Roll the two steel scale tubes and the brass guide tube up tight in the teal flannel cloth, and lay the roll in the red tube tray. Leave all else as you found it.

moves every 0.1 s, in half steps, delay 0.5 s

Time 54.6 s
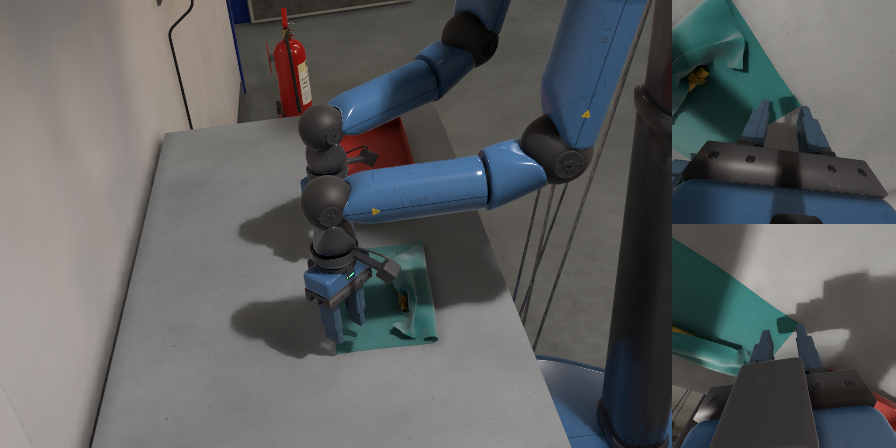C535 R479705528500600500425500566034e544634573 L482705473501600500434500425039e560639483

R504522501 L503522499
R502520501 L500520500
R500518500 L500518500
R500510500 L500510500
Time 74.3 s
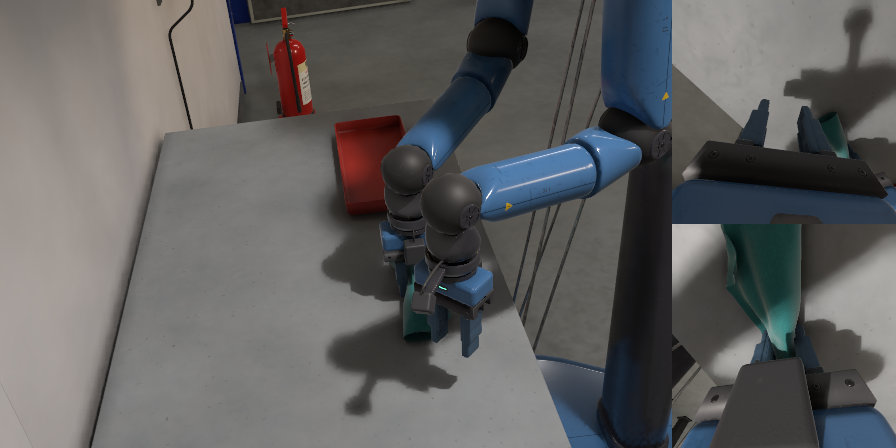C535 R510712501500600499400500494030e554635565 L521694450500600500425500566040e589640491

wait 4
R499500502
R499498502
R500494500
R500492500
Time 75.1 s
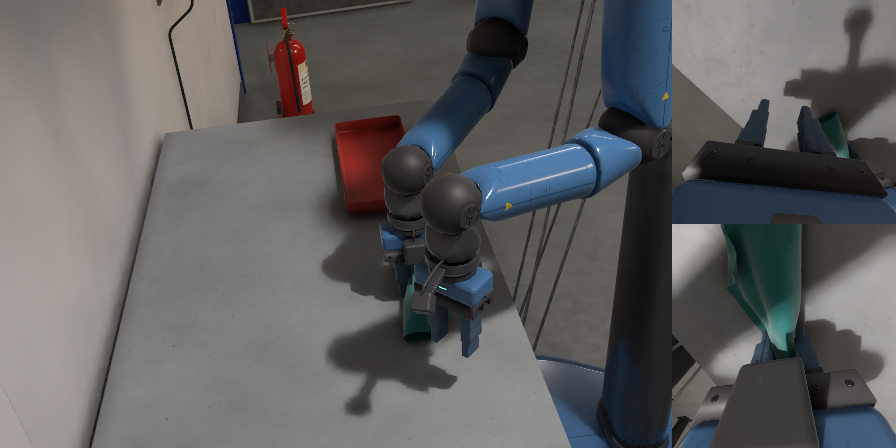C535 R510712501500600500400500494030e554635565 L521694450500600500425500566040e589640491

R500490500
R500490500
R501490498
R500490500
R500488500
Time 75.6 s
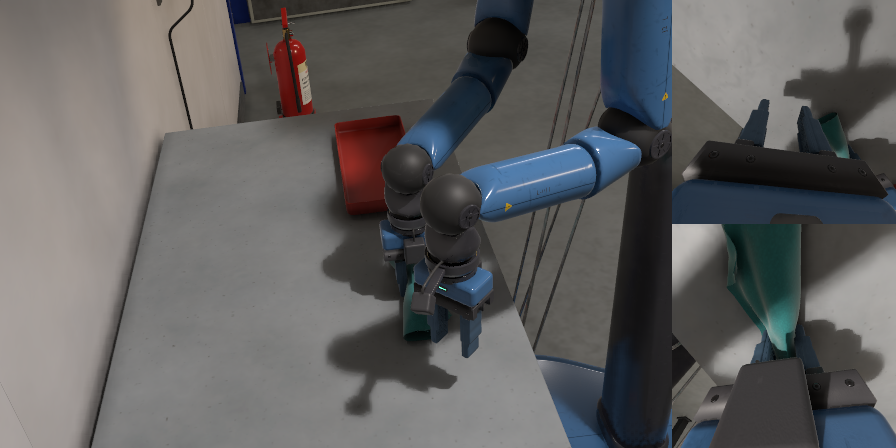C535 R510711501500600499400500494030e554635566 L521695450500600500425500566040e589640491

R500490500
R500492500
R500492500
hold
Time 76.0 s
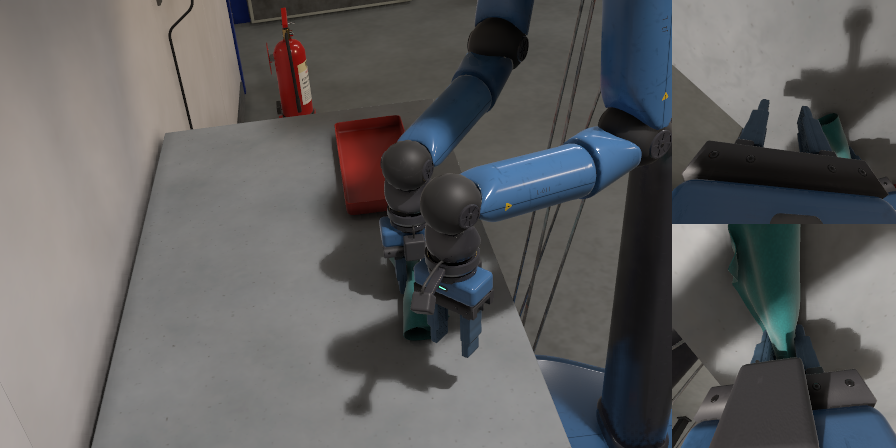C535 R510710501500600499400500494030e555635566 L521694450500600500425500566040e589640491

hold
hold
R502484501
R502470501
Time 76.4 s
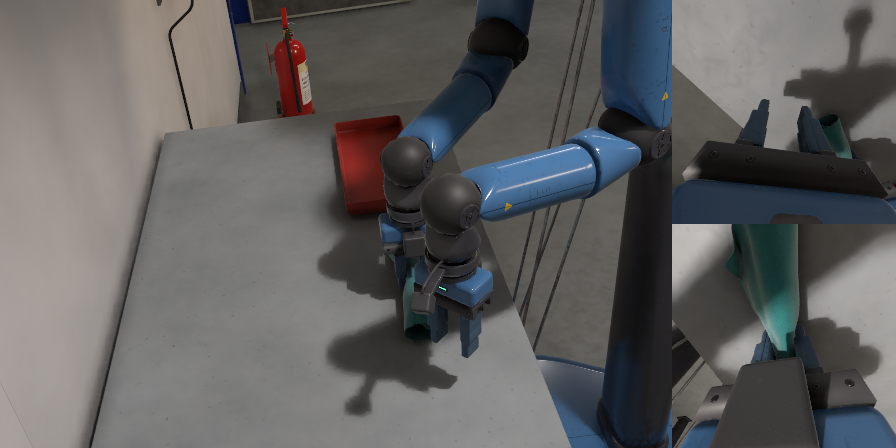C535 R510708501500600499400500494030e555635567 L521695450500600500425500566040e589640491

R500458500
R499450502
R498448512
R497452522
R491462539
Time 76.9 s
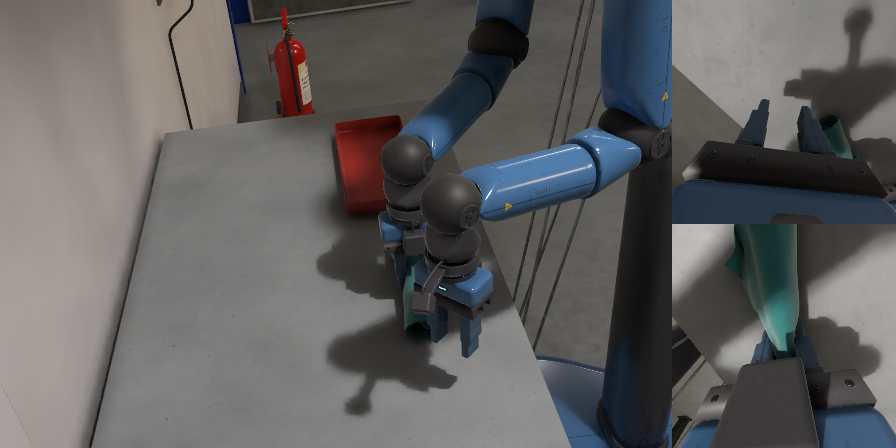C535 R510707501500600499400500494030e555635567 L521695450500600500425500566040e589640491

R486476559
R483490570
R480498578
R481500582
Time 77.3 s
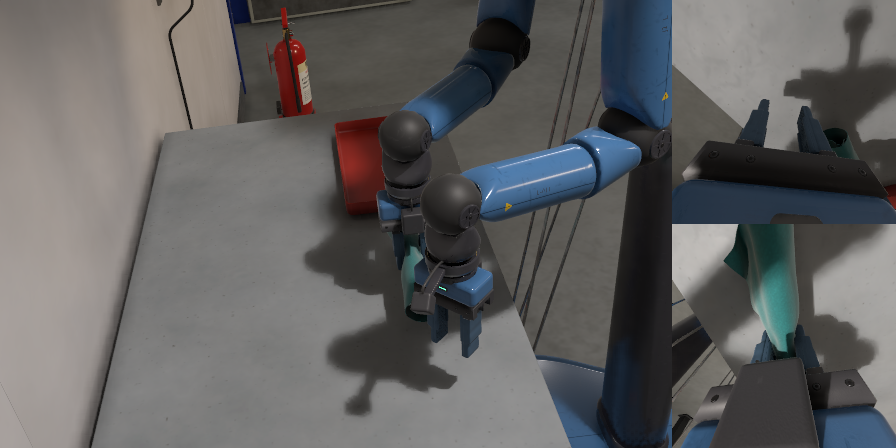C535 R510697502500600499400500494030e556636568 L521695450500600500425500566040e589640491

R481500582
R481502580
R481502580
R481500580
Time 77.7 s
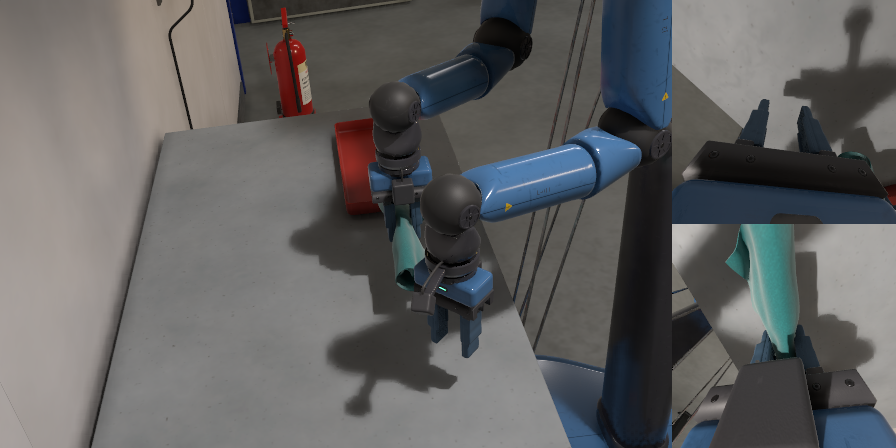C535 R506691516500600499400500494030e559639578 L521695450500600500425500566040e589640491

R481500580
R481500582
R481500582
R481502580
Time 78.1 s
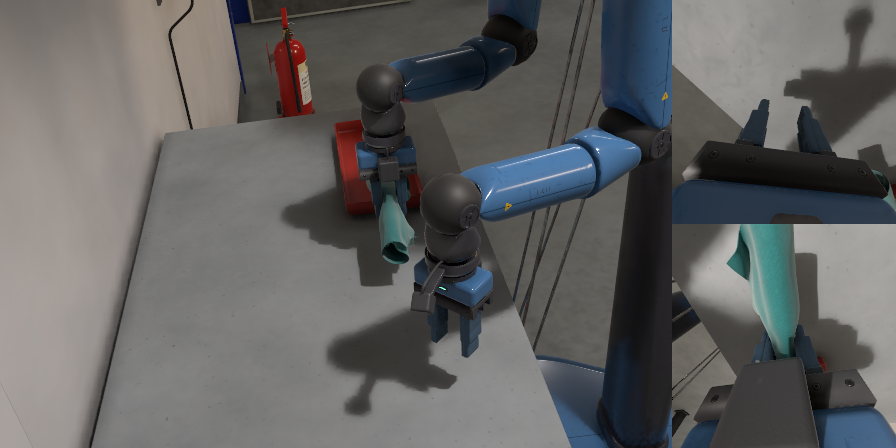C535 R502692535500600499400500494030e564640586 L521695450500600500425500566040e589640491

R479500580
R479500581
R481500582502498501500
R481500580
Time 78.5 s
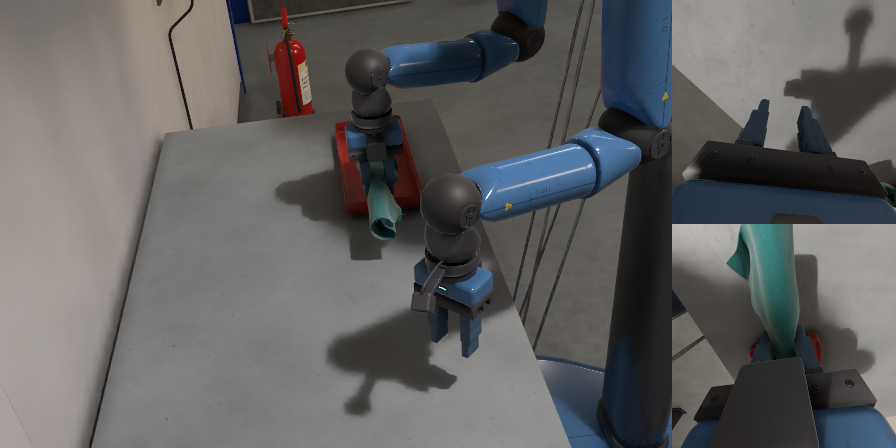C535 R498692553500600499400500494030e569641591 L521695450500600500425500566040e589640491

R481500580
R479500580
R481500576
R484500566
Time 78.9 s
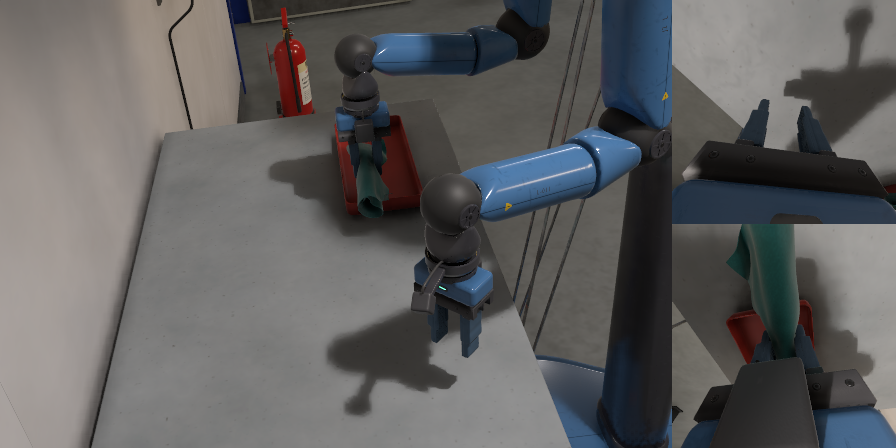C535 R494693569500600499400500494030e570641592 L521695450500600500425500566040e589640491

R486500554
R488498540
R492498529
R497498514
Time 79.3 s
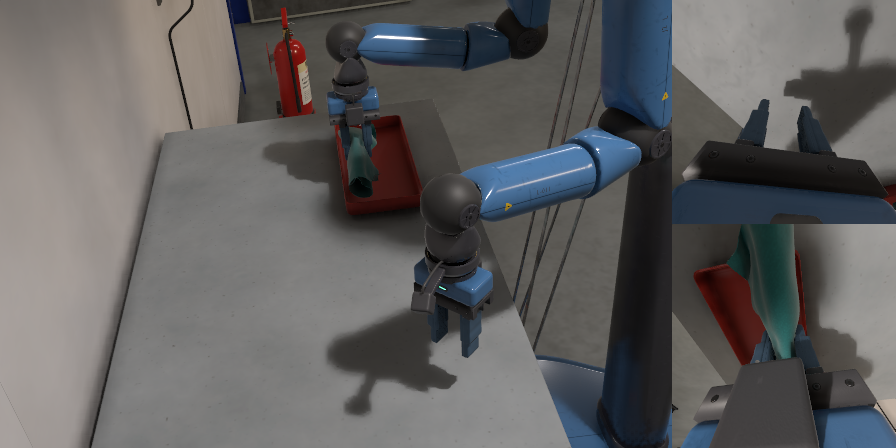C535 R490693587500600499400500493030e569641593 L521695450500600500425500566040e589640491

hold
hold
hold
hold
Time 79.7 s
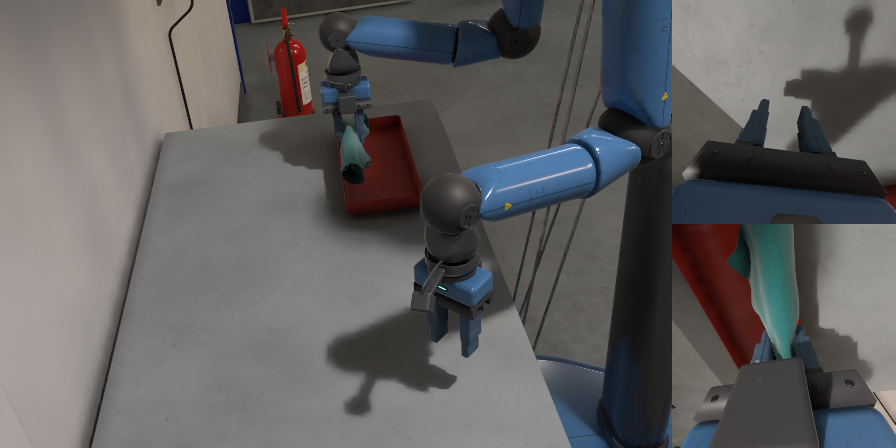C535 R486694600500600499400500493030e566641594 L521695450500600500425500566040e589640491

hold
R498498499
hold
R501496498
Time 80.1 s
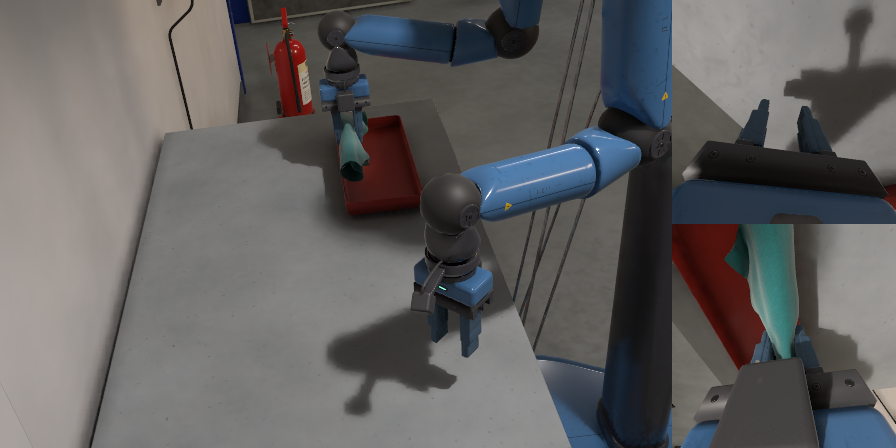C535 R486694601500600500400500493030e565641594 L521695450500600500425500566040e589640491

hold
hold
hold
hold
R506514502
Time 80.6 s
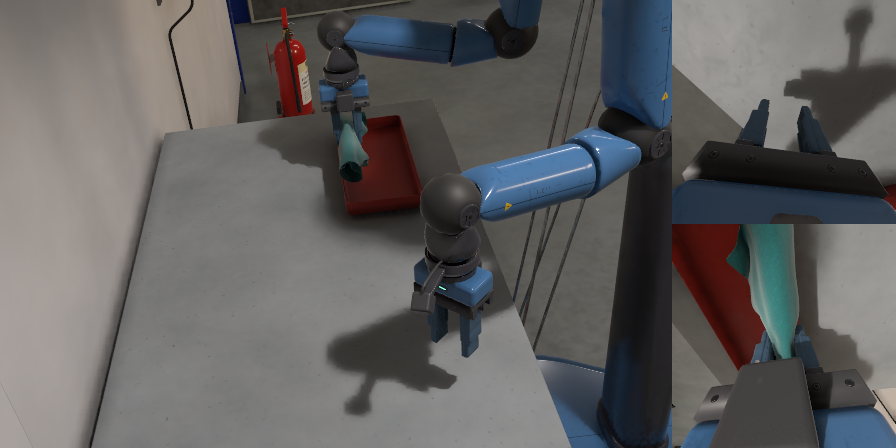C535 R486694601500600500400500493030e565641594 L521695450500600500425500566040e589640491

R510530501
R515536501
R518538502
R521532501
R523522501
R527516501
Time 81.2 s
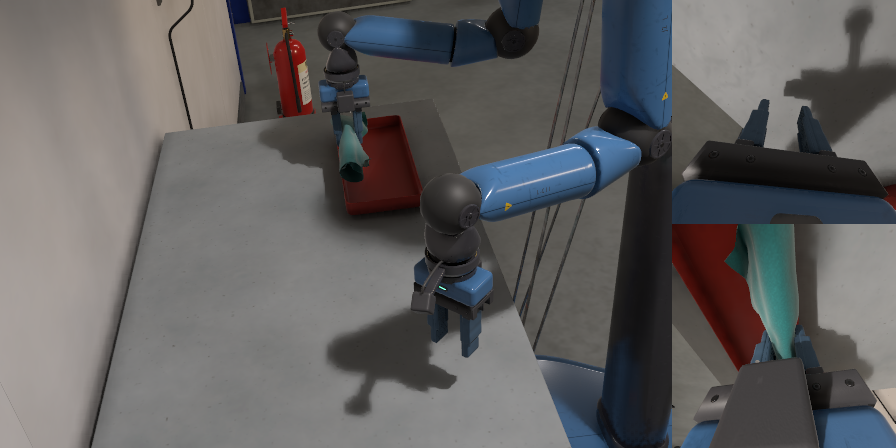C535 R487696601500600499400500493030e566641594 L521695450500600500425500566040e589640491

R529512501
R527508501
R525508502
R525508502
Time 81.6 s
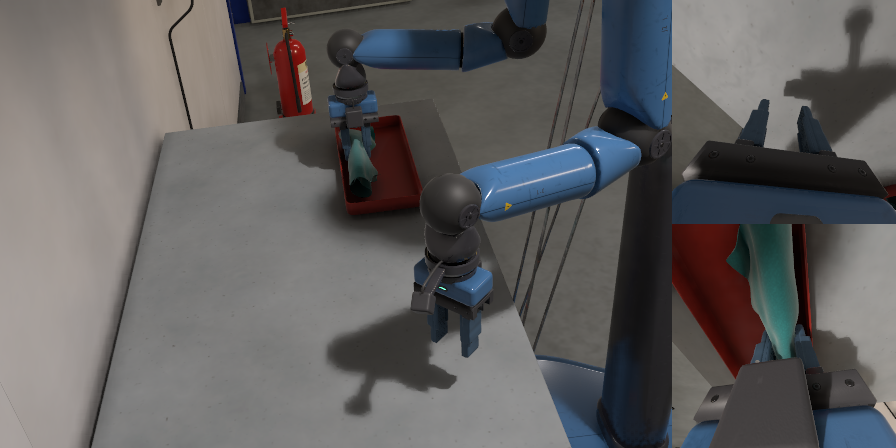C535 R490704602500600499400500493030e569641594 L521695450500600500425500566040e589640491

R521506501
R515508501
R510510501
hold
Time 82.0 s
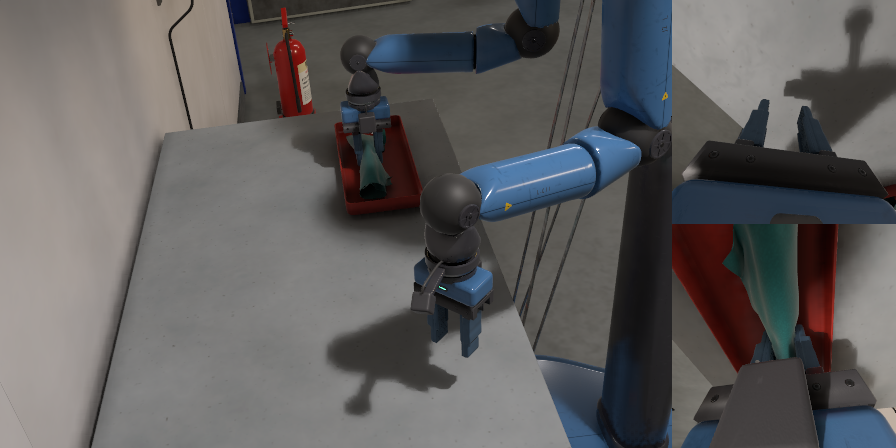C535 R497707602500600500400500493030e576641593 L521695450500600500425500566040e589640491

hold
hold
R500500500
R500502500500500500515
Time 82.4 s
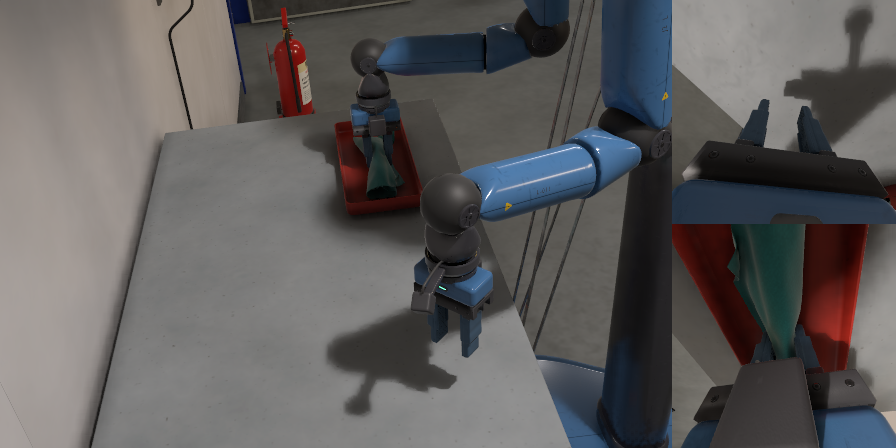C535 R501710602500600500400500493030e579641592 L521695450500600500425500566040e589640491

R500502500500500500505
hold
hold
hold
hold
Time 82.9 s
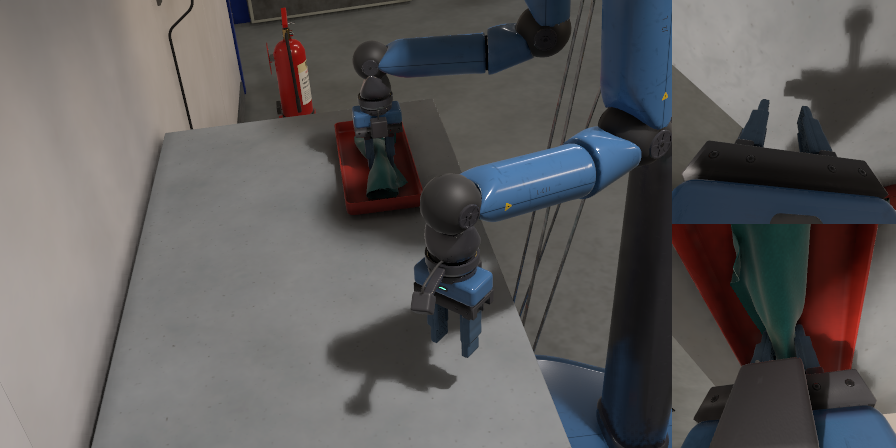C535 R501711602500600500400500493030e580641592 L521695450500600500425500566040e589640491

hold
hold
R500498500
hold
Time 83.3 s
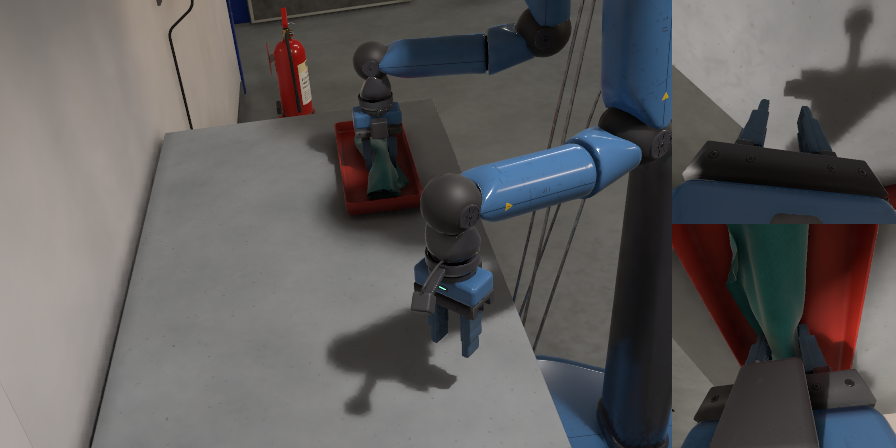C535 R501711602500600500400500493035e579641592 L521695450500600500425500566040e589640491

R501498498500500500503
hold
hold
hold
R502498501500500500506
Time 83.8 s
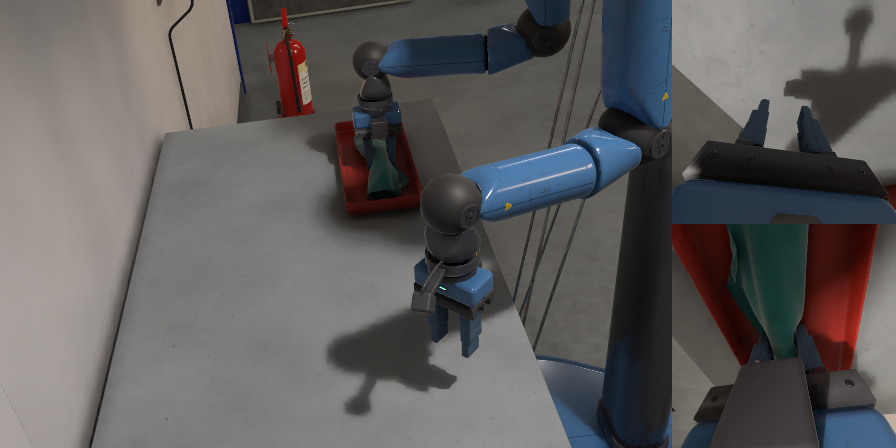C535 R501711602500600500400500493035e579641592 L521695450500600500425500566040e589640491

hold
hold
hold
R500498500500500500505
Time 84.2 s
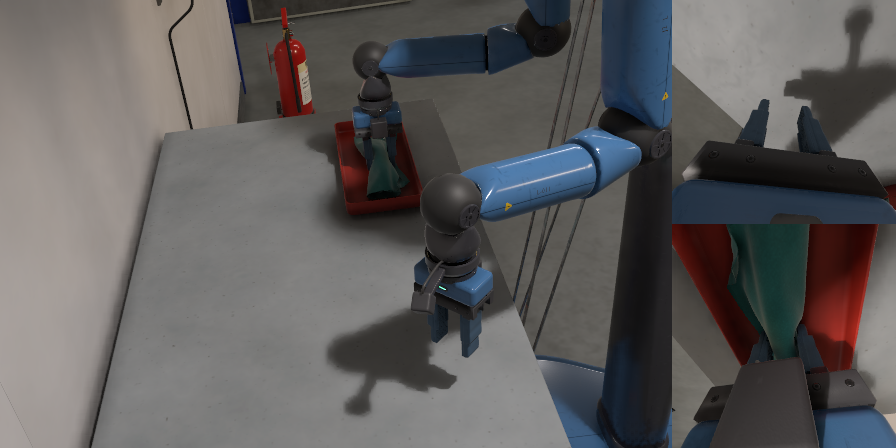C535 R501711602500600500400500493038e579641592 L521695450500600500425500566040e589640491

hold
R500496500500500500506
R500482500
R501464503500500500507
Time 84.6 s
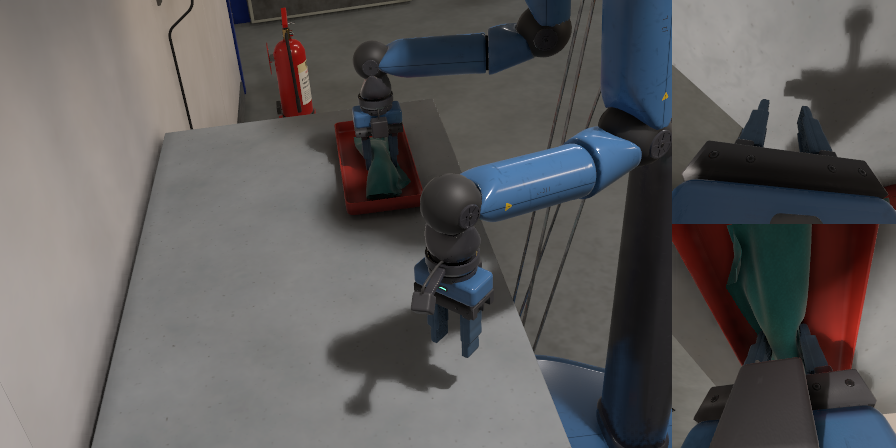C535 R501710602500600500400500493042e580641592 L521695450500600500425500566040e589640491

R504452508
R508446513500500500505
R515440524
R519440532
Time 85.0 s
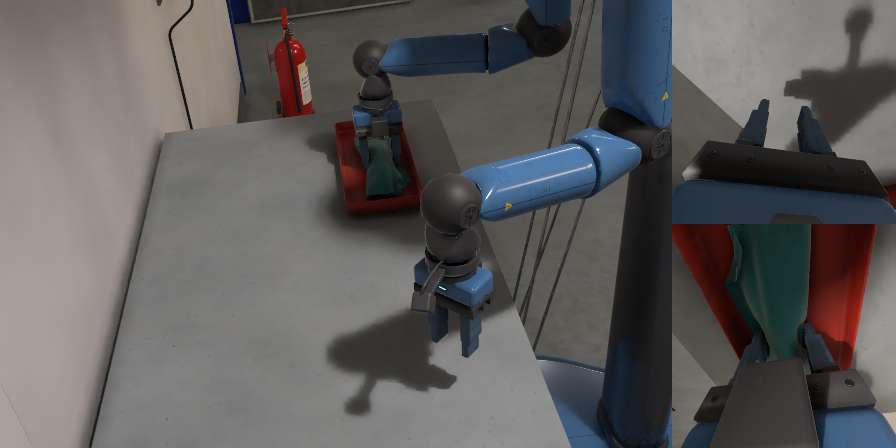C535 R501708602500600500400500493053e580641592 L521695450500600500425500566040e589640491

R518450529
R512466521
R505484510
R501496503500500500506
